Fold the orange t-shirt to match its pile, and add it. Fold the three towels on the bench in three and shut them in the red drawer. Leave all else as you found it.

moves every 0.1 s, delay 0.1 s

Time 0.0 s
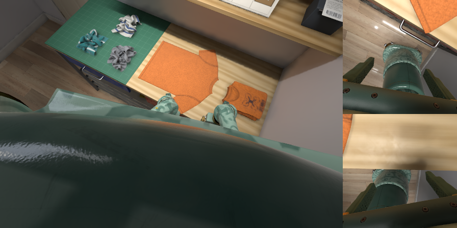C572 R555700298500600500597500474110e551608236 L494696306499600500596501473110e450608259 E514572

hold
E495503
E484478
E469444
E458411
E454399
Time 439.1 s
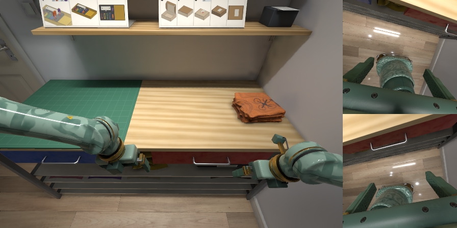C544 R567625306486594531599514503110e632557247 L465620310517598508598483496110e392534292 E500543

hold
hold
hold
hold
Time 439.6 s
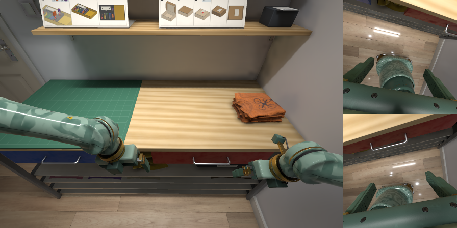C544 R567625306486594531599513503110e632557247 L465620310517598508598483496110e392534292 E500543

done
